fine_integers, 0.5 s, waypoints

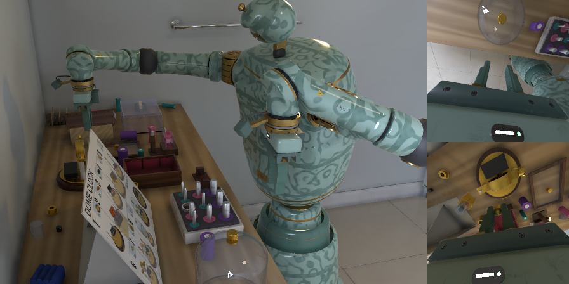R 605 -329 944, -2 0 -100, -44 -90 1, 17. L 428 381 1035, 1 0 -100, -35 -94 0, 34. Base. Camera 961 998 1493, -48 -77 -42, -85 52 1
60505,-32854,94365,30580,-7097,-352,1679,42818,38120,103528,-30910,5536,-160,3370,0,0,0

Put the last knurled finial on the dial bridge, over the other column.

64660,-30720,91046,31106,-4565,-162,0,42762,38176,103557,-30955,5368,-321,3370,10,9,-3
